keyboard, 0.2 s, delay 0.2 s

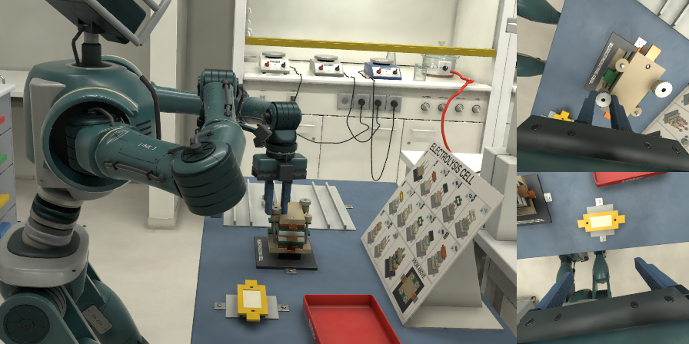R -62 402 1147, -1 100 0, 16 0 -99, 110. L 66 496 1376, -1 100 0, 95 1 31, 25. Base. Camera 619, 2 29 96, 100 -5 0

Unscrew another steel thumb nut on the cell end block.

L> a1 q24 x25
